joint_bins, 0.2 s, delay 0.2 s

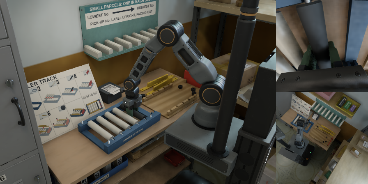R joints -14 37 115 0 27 19, 453 95 44, 0 0 -100, -10 -100 0, 31. Torso joints 484. Base. Camera -284 970 852, 54 -67 -51, -78 -63 1

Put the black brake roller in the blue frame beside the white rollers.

128 128 128 128 128 128 118 128 128 128 128
